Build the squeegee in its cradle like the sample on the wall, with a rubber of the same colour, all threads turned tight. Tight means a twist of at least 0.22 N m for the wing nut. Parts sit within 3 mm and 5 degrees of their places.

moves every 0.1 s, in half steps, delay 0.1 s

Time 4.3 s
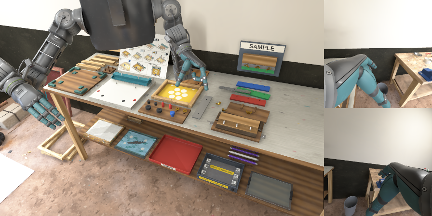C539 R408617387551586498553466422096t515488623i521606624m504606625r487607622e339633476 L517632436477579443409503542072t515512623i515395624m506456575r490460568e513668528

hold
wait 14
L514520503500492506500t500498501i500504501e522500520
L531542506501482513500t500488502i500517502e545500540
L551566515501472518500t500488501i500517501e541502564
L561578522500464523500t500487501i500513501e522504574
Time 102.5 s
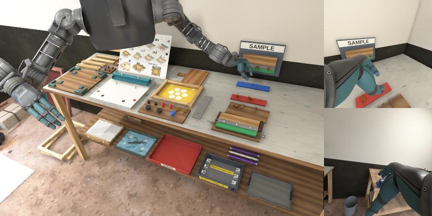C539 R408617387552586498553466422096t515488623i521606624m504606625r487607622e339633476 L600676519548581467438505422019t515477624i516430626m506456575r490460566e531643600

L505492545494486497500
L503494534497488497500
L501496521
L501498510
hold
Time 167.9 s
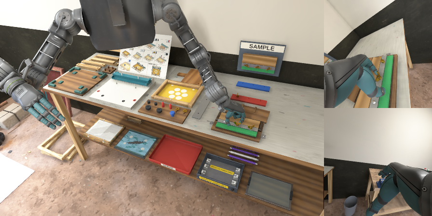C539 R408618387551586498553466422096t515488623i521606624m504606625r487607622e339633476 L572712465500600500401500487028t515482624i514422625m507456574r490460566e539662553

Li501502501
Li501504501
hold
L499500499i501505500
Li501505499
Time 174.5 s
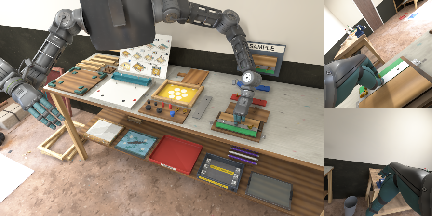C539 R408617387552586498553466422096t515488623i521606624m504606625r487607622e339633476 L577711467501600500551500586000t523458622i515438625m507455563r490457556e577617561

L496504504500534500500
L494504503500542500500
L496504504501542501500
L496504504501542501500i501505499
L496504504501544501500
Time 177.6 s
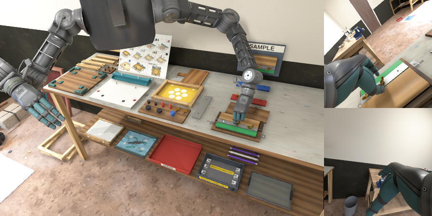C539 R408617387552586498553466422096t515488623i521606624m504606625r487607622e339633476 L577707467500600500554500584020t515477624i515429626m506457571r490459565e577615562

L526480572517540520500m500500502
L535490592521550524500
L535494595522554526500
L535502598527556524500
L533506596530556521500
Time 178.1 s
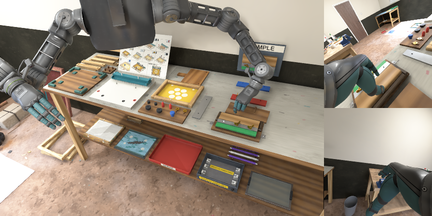C539 R408617387552586498553466422096t515488623i521606624m504606625r487607622e339633476 L582703484487598515576500564019t515477624i515429626m506457574r490459566e578615562

L533514596532554516500
L530522596534554514500
L529528595534554512500
L526530589534552509500
L522526577530544504500
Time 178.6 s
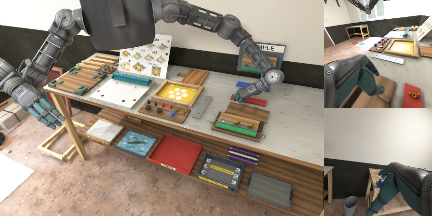C539 R408617387551586498553466422096t515488623i521606624m504606625r487607622e339633476 L590706510487588546597502524019t515477624i515429626m506457574r490459566e576622552

L517520560524534502500
L511512534514522500500
hold
hold
hold
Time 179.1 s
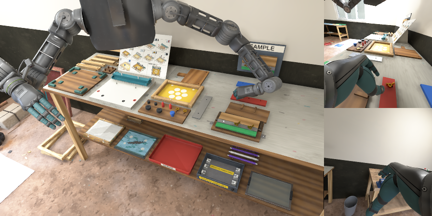C539 R408617387551586498553466422096t515488623i521606624m504606625r487607622e339633476 L594710523498579561600503499019t515477624i515429626m506457574r490459566e575626547

hold
L501516521500496500500t500496500i500506500
L501532541500492500500
L501540547t500496500i500506499
L501534530t500496500i500506499
L498520513i500505500
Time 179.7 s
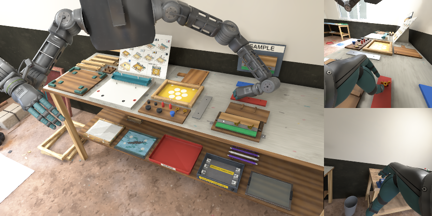C539 R408618388552586498553466422096t515488623i521606624m504606625r487607622e339633476 L594715529496579562600503503013t515474624i515435626m506457574r490459566e574627549

L500508503t500497500
Lt500496500i500504500
Li501505500
Lt500496500i501505500
Lt500496500i501505500
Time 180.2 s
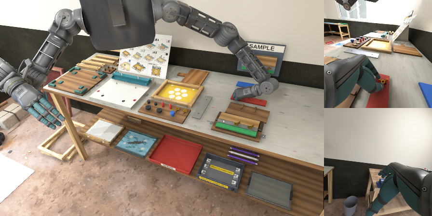C539 R408617387551586498553466422096t515488623i521606624m504606625r487607622e339633476 L594718531496579562600503502006t515469624i516440625m506457574r490459566e573629549

Lt500496500i500505500
Lt500496500i500505500
Lt500496500
Lt500496500
Lt500496499i501506498
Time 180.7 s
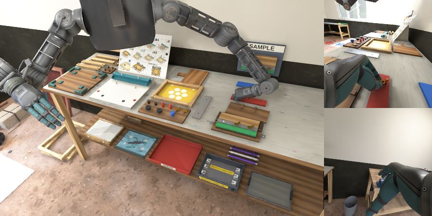C539 R408617387551586498553466422096t515488623i521606624m504606625r487607622e339633476 L594718531497579562600503502000t515464624i516447626m506457574r490459566e573629549

Lt501488496i503514495m500500498r500500498
Lt502481492i504522490m500500497r500500497
Lt502478490i504523489m500500497
Lt503478491i503523489m500500497r500500497
L499490499500498500500m500500497r500500497
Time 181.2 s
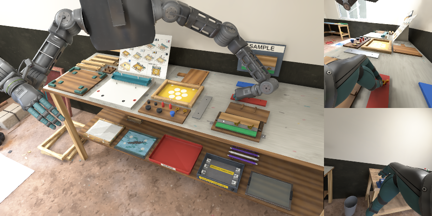C539 R408617387551586498553466422096t515488623i521606624m504606625r487607622e339633476 L594718531497579562600503502000t515462624i518450625m506457571r490459563e573629549

L499474499500494500500t504478491m500500497
L497464491500478500500m500500497r500500497
L493470482500454500500
L487480473500434500500m500500497r500499497
L483488472501426499500e505482528
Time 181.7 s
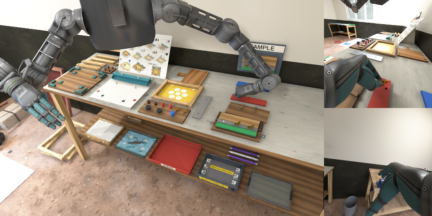C539 R408617387552586498553466422096t515488623i521606624m504606625r487607622e339633476 L593712529487579560598502518000t514462624i517450625m506457567r490459559e575625552

L483490472501426499500m500500497r500499498
L483488472501426499500
L482488473500426500500
L482490476500428500500t505478491i504522490m500499499r500499499e494476571
L480492474500428500500e480492585
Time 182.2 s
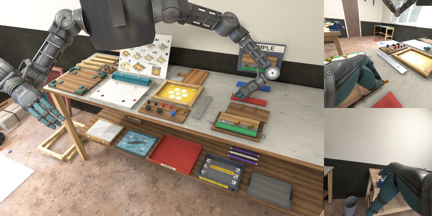C539 R408617387552586498553466422096t515488623i521606624m504606625r487607622e339633476 L587709521455579542568500573000t514462624i517450625m506457564r490458557e576619562

L480492474501428499500e458514600
L479490476501426499500e438532608
L482488476500426500500e420544607
L480490477500426500500e407550600
L480490474500426500500e400550587
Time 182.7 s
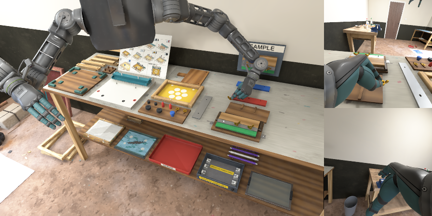C539 R408617387552586498553466422096t515488623i521606624m504606625r487607622e339633476 L582707513439579508511499599000t515462624i517451625m506456563r490457556e565623586

L478492474503426500500e406532576
L476492473501426501500e425504566
L478494474501428501500
L479496479501436501500
L480498480501444501500e490462530
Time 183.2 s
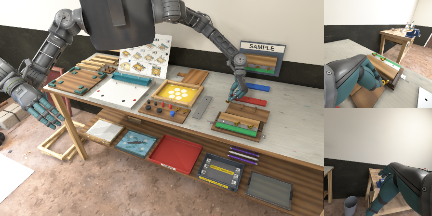C539 R408618387551586498553466422096t515488623i521606624m504606625r487607622e339633476 L577705505446579472450497586000t515462624i517451625m506456563r490457556e545627605

L482498481500452500500t506477490i504520490m500499500e493474518
L485498484499460501500e483496514
L487496487499468501500e462522512
L490498487499470501500e425560509
L492498489500468500500e397580501
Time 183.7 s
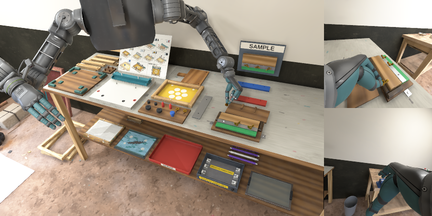C539 R408618387551586498553466422096t515488623i521606624m504606625r487607622e339633476 L573704500461579453420496560000t515461624i517450625m506455563r490457556e540624610

L486500486501460501500e367600485
L483500483501448501500e345606462
L479500476501438501500e334606437
L476500473501432501500e335592412
L478500472501430501500e348574397
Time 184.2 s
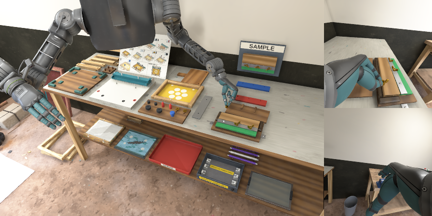C539 R408618387551586498553466422096t515488623i521606624m504606625r487607622e339633476 L570704496480579442404495526000t515461624i517449625m506455563r490457556e506647604

L482500479500446500500e395544419
Le451518459
L501500501501494499500
hold
hold
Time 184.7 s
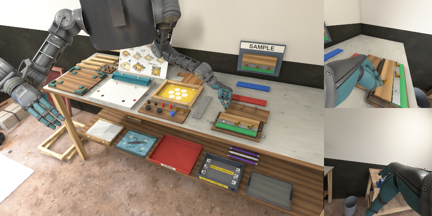C539 R408618387551586498553466422096t515488623i521606624m504606625r487607622e339633476 L567704491501579439401494490000t516461624i517449625m506455563r490457556e484657589

hold
hold
Le524494516
Le551486534
L500500500e569480544
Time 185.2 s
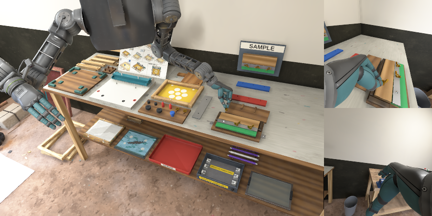C539 R408617387551586498553466422096t515488623i521606624m504606625r487607622e339633476 L567704491501579439401494490000t516461624i517449625m506455563r490457556e486657590

Le576476543
Le579474540
Le582472535
L499500499e583470530
Le586466525
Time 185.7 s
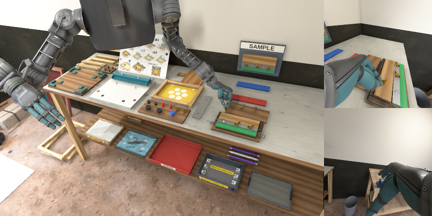C539 R408618387551586498553466422096t515488623i521606624m504606625r487607622e339633476 L567704491502579439401495490000t516461624i517449625m506455563r490457556e504651600

Le586462519
Le582462512
hold
hold
Le507496501
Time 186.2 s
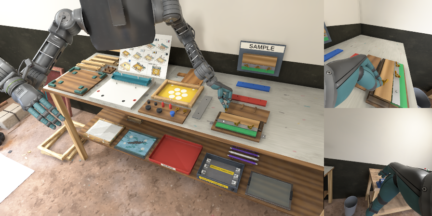C539 R408618387552586498553466422096t515488623i521606624m504606625r487607622e339633476 L567704491502579439401495490000t516461624i517449625m506455563r490457556e523643604

hold
hold
L500498500
L499486499500498500500
L497472497500492500500
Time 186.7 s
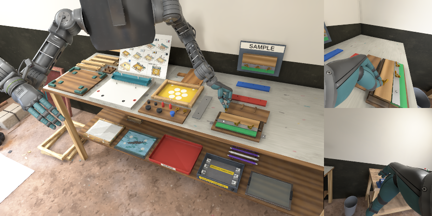C539 R408617387551586498553466422096t515488623i521606624m504606625r487607622e339633476 L567704491502579439401495490000t516461624i517449625m506455563r490457556e524643604

L490478487500470503500
L480494477500448503500e437580436
L472508466500434503500e454588411
L472512466499432501500e492572398
L478512466499430501500e511560391
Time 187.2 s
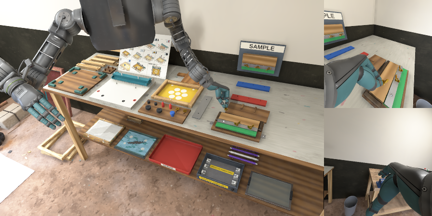C539 R407617387551586498553466422096t515488623i521606624m504606625r487607622e339633476 L564701487519580442408493461000t516461624i517449625m506455563r490457556e515655594

L476512467499432501500e488560383
L475514466500432503500e457556374
L475516466500434503500e443546377
L483520474500452503500e458526406
L490526484500472500500
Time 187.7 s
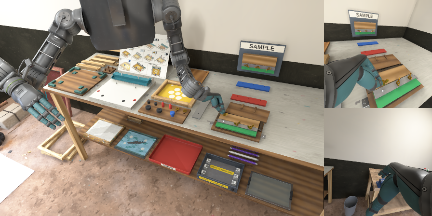C539 R408617387551586498553466422096t515488623i521606624m504606625r487607622e339633476 L559704479547579462446492416000t516461624i517449625m506455563r490457556e509669565

L499520499500488500500
hold
L500500500
hold
hold
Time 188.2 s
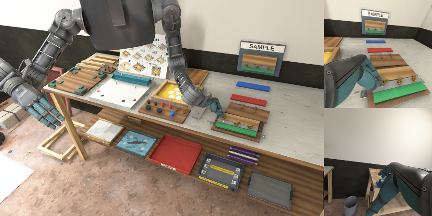C539 R408617387551586498553466422096t515488623i521606624m504606625r487607622e339633476 L558707478552579468457491410000t516461624i517449625m506455563r490457556e506670558

L500510497506500497500
L500516494511500494500
L501516496
L503510500
L504508504
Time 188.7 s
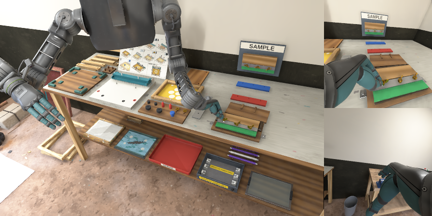C539 R408617387551586498553466422096t515488623i521606624m504606625r487607622e339633476 L558710477554580472457497410000t516461624i517449625m506455563r490457556e506670556

L501504504
hold
L497500503
L496500499
L496500496
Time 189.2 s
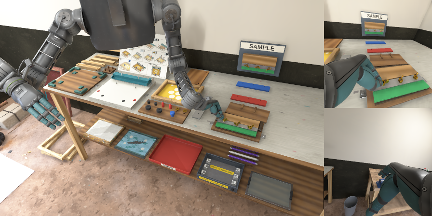C539 R408617387552586498553466422096t515488623i521606624m504606625r487607622e339633476 L558711477554579471457497410000t516461624i517449625m506455563r490457556e506670556

L499502496
L503500497
L506500500
L506500503
L506502506
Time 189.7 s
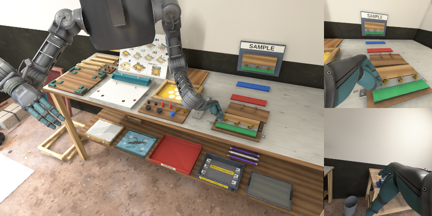C539 R408617387551586498553466422096t515488623i521606624m504606625r487607622e339633476 L558711477553580472457497410000t516461624i517449625m506455563r490457556e506671555

L504502507
L500500506
L497502503
L499502501501508499500
L503502503501516499500
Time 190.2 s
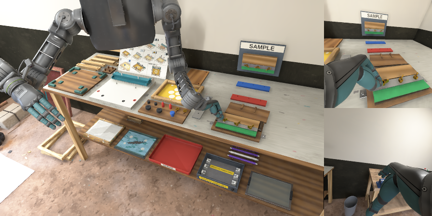C539 R408617387551586498553466422096t515488623i521606624m504606625r487607622e339633476 L558711477553579471456497410000t516462624i517450625m506455563r490457556e506670556

L507502504500530500500e528490545
L507502504500538500500e538484561
L508502509500544500500
L510502507500542500500
L507500504500528500500
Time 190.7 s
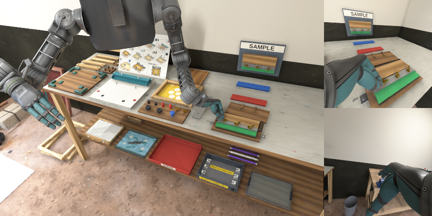C539 R408617387552586498553466422096t515488623i521606624m504606625r487607622e339633476 L559711478543579457432497427000t516462624i517450625m506455563r490457556e512668567

hold
hold
L503498500
L504496501
L504494501499500499500
L504492501
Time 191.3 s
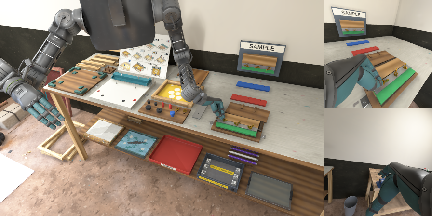C539 R408617387551586498553466422096t515488623i521606624m504606625r487607622e339633476 L560711478539580454426497433000t516462624i517450625m506455563r490457556e516666573

hold
hold
hold
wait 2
Lt502488496i502510496
L503496500t500501500i500501500
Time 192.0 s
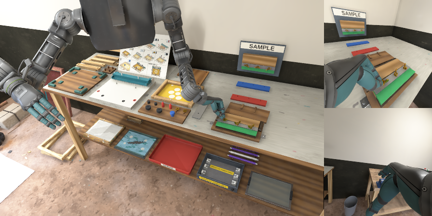C539 R408617387551586498553466422096t515488623i521606624m504606625r487607622e339633476 L560710478540579453426497433000t516462624i517450625m506455563r490457556e516665573

Lt500502500i500498500
Lt500504500i499496500
Lt500509500i498486500m500501503r500501502
Lt501522499i498469498m500501507r500501505
Lt500519500i499475499m500502508r500501506
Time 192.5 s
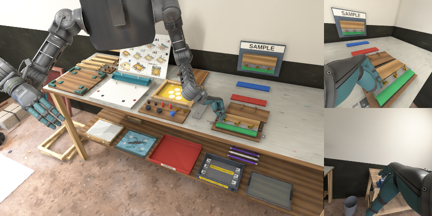C539 R408617387551586498553466422096t515488623i521606624m504606625r487607622e339633476 L560710478540579453426497433002t515468624i516447626m506455564r490457556e516665573

Lt500510500i500485499m500502505r500501506
Lt499500500i500498501m500500504r500501505
Lm500499503r500501504
hold
L500498500
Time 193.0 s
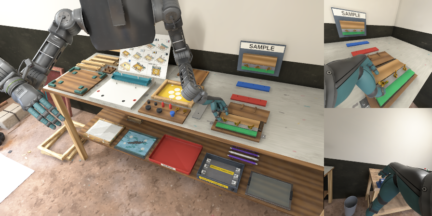C539 R408618387551586498553466422096t515488623i521606624m504606625r487607622e339633476 L560710478540579453426497433028t515483624i515423626m506457573r490459565e516665573

L499490499508508503500m500500501
L500476497521522510500
L503472492534536517500e550490499
L503480486539542523500e559488489
L502492482542546523500e561490476
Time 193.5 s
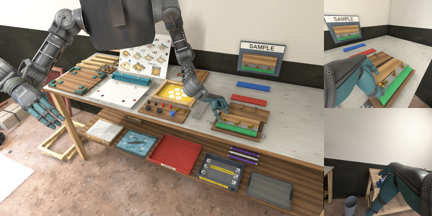C539 R408618387551586498553466422096t515488623i521606624m504606625r487607622e339633476 L560706478529587459418500443028t515483624i515424626m506456574r490460566e521664573

L497498480545546520500e555490468
L497500480547546516500e555492459
L496500479548546515500e554490452
L497502483538536510500
L499500490521520504500
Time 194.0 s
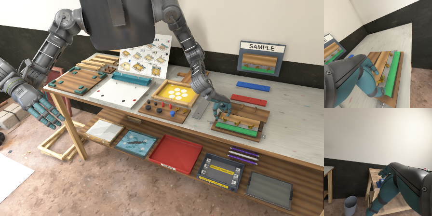C539 R408618387551586498553466422096t515488623i521606624m504606625r487607622e339633476 L559706474502600491402501479028t515483624i515424626m506456574r490460566e535662565

hold
L499500501500500500500
hold
L500502500
L501516499
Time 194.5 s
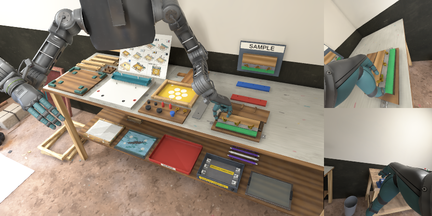C539 R408617387551586498553466422096t515488623i521606624m504606625r487607622e339633476 L558706473500600500401500488028t515483624i515424626m506456574r490460566e538661562

L500530497499498501500
L494526489
L486512480
L473502479
L466498483
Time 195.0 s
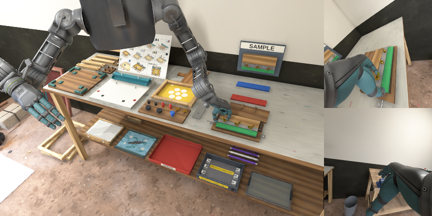C539 R408618387551586498553466422096t515488623i521606624m504606625r487607622e339633476 L557711472500600500401499487028t515483624i515422626m506456574r490460566e536662560

L472484491i501504499
L484470501i501507499
L494472531i501508499e510490530
L498490555i500506499e510484552
L502516548i500501500
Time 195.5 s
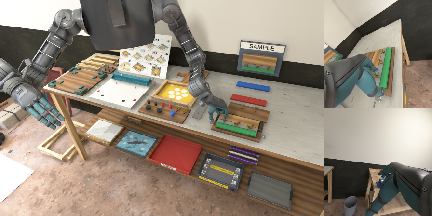C539 R408617387551586498553466422096t515488623i521606624m504606625r487607622e339633476 L552706471500600499401499487027t515483624i515424625m506456574r490460566e535663559

L511532520i499498500
L524526499i500498501
L534510495
L530502487i500498501
L519500476i500497500
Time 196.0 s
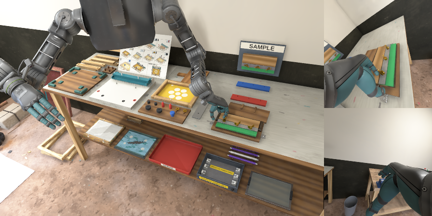C539 R408617387551586498553466422096t515488623i521606624m504606625r487607622e339633476 L556711477499600500401499487026t515482624i515426625m506456574r490460566e536661565

L500498466i500497500
L486498463
L472500469
L465496479
L472482491i501504500e499502490
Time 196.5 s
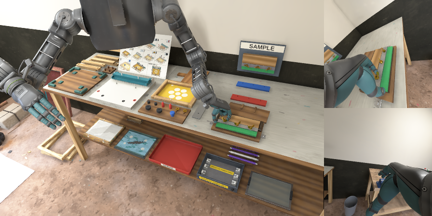C539 R408618387551586498553466422096t515488623i521606624m504606625r487607622e339633476 L556711471500600500401500486030t515482624i514419625m506456574r490460566e535663559

L484470504i501507500
L494474531i501508500
L495494555i501506499
L502518548i500501500
L513530521
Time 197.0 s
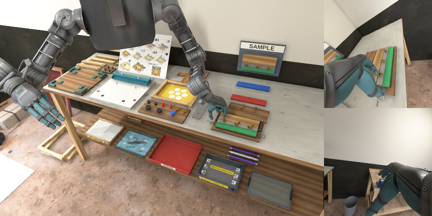C539 R408617387552586498553466422096t515488623i521606624m504606625r487607622e339633476 L552706475500600499401499487027t515483624i515425625m506456574r490460566e535662563

L525524500i499498500
L531512495
L528504486e516496487
L517500475i500497500
L502498465i500497500
